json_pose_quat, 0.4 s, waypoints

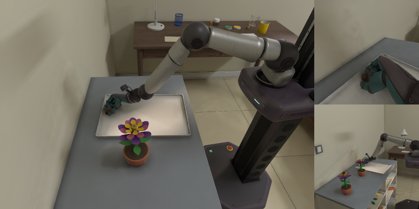R 766 -174 810, 67 30 -68, 41 -91 0, 16, tips 15 25 124, 15 69 126, 6 43 74, -10 40 66, -21 39 59. Base. Camera 672 592 1533, -15 -72 -68, -98 19 2
{"arm": {"position": [0.766, -0.174, 0.810], "rotation": [0.084, -0.897, -0.190, -0.391], "gripper": 0.016, "thumb": [0.015, 0.025, 0.124], "index": [0.015, 0.069, 0.126], "middle": [0.006, 0.043, 0.074], "ring": [-0.010, 0.040, 0.066], "little": [-0.021, 0.039, 0.059]}, "base": [0.000, 0.000, 0.000]}

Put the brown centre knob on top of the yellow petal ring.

{"arm": {"position": [0.766, -0.174, 0.809], "gripper": 0.000, "thumb": [0.015, 0.030, 0.124], "index": [0.016, 0.062, 0.125]}}
